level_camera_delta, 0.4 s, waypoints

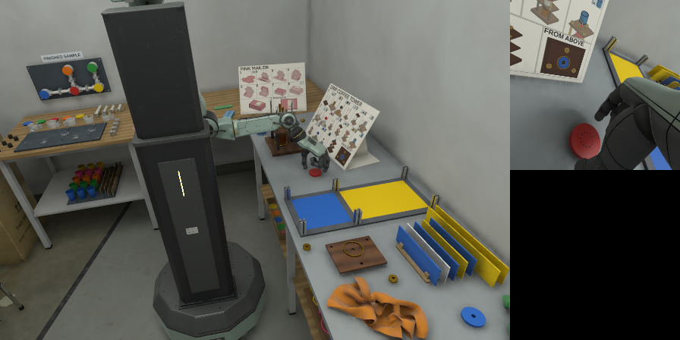R 215 847 1301, 0 100 0, 93 0 -37, 47, tips 19 11 149, 19 101 150, 8 52 90, -13 48 80. Base. Camera 885, -4 54 84, 100 7 0

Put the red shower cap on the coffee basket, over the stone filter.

R501521501501500499499t500500500i500500500m500500499r500500500 B500500500
